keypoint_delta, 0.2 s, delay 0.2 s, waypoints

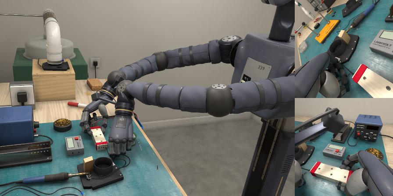R -141 510 852, 22 81 -54, -93 0 -37, 30, tips 15 24 124, 23 69 125, 6 69 125, -10 43 56, -22 42 51. L -61 537 746, 0 100 0, 5 0 100, 0, tips 17 -37 106, 19 -52 108, 6 -44 70, -10 -40 62, -21 -40 56. Camera 533, 4 39 92, 100 -9 0

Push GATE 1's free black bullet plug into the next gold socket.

R500500500487501495513501505t502533487i498482495m500484493r501499500l500500500 L501497500500499506500499497t501492497i502508496m500500496r500499497l500499497
